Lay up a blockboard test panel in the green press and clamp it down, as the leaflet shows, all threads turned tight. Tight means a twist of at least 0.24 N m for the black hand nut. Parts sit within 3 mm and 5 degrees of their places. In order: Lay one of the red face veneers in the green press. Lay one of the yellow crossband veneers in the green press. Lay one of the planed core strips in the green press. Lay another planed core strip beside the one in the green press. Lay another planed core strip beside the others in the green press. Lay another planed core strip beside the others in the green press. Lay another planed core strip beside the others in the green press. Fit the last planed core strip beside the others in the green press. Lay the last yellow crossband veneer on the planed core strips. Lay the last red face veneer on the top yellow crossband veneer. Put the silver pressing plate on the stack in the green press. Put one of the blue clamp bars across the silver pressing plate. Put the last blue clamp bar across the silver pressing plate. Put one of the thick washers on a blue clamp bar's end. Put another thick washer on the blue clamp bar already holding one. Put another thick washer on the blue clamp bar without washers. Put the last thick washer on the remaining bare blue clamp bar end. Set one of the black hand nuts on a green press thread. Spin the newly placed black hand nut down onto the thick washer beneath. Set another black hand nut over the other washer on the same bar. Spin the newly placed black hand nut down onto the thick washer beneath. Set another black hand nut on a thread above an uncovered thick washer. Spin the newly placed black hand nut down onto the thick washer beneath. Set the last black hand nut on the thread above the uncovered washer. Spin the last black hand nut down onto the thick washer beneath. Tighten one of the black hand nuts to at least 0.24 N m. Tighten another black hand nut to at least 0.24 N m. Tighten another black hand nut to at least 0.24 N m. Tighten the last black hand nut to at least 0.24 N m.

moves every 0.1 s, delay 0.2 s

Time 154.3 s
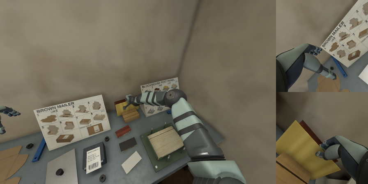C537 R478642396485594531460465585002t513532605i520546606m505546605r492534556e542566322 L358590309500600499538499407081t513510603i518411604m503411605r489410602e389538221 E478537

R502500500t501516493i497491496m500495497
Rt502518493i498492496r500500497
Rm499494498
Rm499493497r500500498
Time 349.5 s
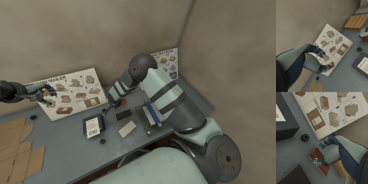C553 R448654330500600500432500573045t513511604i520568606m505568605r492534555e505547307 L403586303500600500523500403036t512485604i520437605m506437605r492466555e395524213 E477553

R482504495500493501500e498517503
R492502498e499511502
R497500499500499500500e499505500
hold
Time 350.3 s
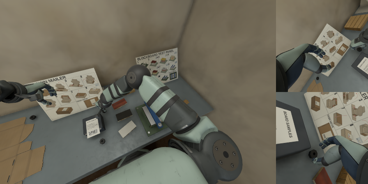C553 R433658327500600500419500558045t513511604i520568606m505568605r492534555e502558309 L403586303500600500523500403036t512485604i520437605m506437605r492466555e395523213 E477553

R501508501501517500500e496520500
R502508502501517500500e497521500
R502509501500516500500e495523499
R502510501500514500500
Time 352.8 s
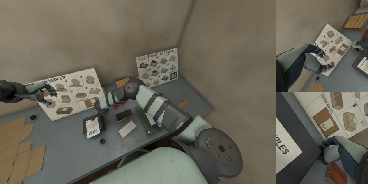C553 R433668328500600500446500584026t513520604i521558605m505559605r492534551e498574307 L404586303500600500523500403036t512485604i520437605m506437605r492466555e395523213 E477553

R501498500r500501498
hold
hold
Rt500515497i499493499m500492498r500501498
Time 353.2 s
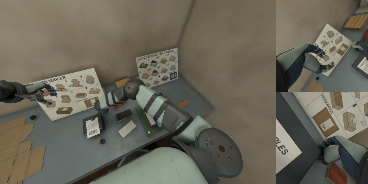C553 R433668329500600500446500584026t513520604i520558605m505559605r492535549e498574307 L404586303500600500523500403036t512485604i520437605m506437605r492466555e395523213 E477553

Rt500512497i499495499m500493498
R502492499
R502480499
R508470499500499500500
R517463499500497500500
R529464498500495500500t500513497i499494499
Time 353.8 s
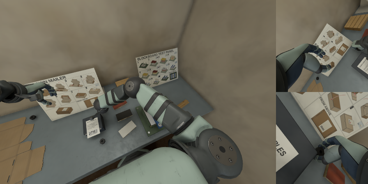C553 R433664328500600500446500584026t513520604i520558605m505559605r492536547e499570308 L404586303500600500523500403036t512485604i520437605m506437605r492466555e395523213 E477553

R542473498500495500500t500514497
R550483498500494500500t501516496i499492498m500491497e544477520
R554490498500493500500t501518495
R555493498499492500500
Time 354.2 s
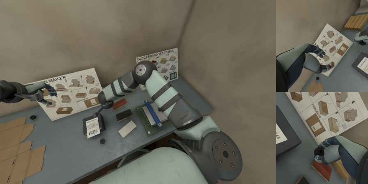C553 R445650328500600501440499580026t513520604i520558606m505559605r492536546e511555315 L404586303500600500523500403036t512485604i520437605m506437605r492466555e395523213 E477553

R555494497499492500500i499492498
R555495497500492499500t501517495m499490497
R555495497500492499500e561495505
R555495497499491500500e570501501
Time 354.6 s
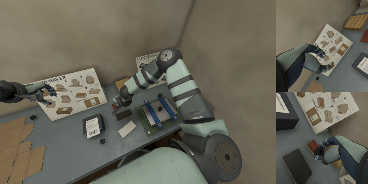C553 R468646327499600500431499573026t513520604i520558605m506559605r492536546e533548321 L403586303500600500523500403036t512485604i520437605m506437605r492466555e394524213 E477553

R555495497499491501500e574503493
R555494497500491500500e575507485
R555494498500490500500e577511475
R554494500500490500500e574515466
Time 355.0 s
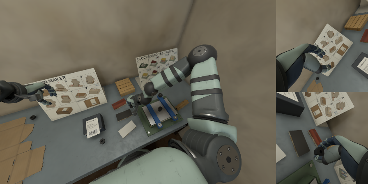C553 R492644327499600500423499563025t513521604i520558605m505559605r492536546e563547321 L403586303500600500523500403036t512485604i520437605m506437605r492466555e394524213 E477553

R554494503500491500500e571521457
R553493507500491500500e563529451
R552494511500491500500e551543450
R549494514500491500500
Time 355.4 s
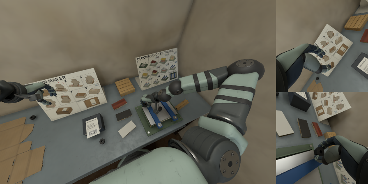C553 R516641328500600501414499552025t513521604i520558605m505559605r492536546e596554306 L403586303500600500523500403036t512485604i520437605m506437605r492466555e394524213 E477553

R549494516499491500500e522560463
R551494518499492499500
R553494519500492498500
R552492520500492499500
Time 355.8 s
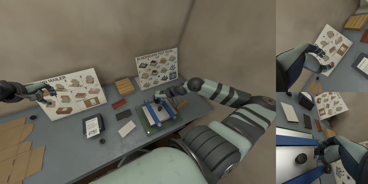C553 R537639334498600501408498539025t513521604i520558605m505559605r492536546e614579286 L403586304500600500523500403036t512485604i520437605m506437605r492466555e393524213 E477553

R552492520500493499500
R552492520500494499500
R552492520500494499500
R550492519501494499500
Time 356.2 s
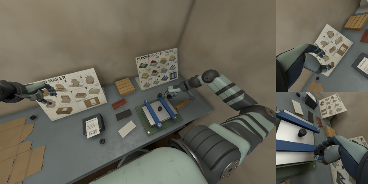C553 R560637343498600500404498527025t513521604i520558605m505559605r492536546e615583282 L403586304500600500523500403036t512485604i520437605m506437605r492466555e394524213 E477553

R548493518501495498500
R541493516500496498500
R527494511500497499500
R515496506501498499500
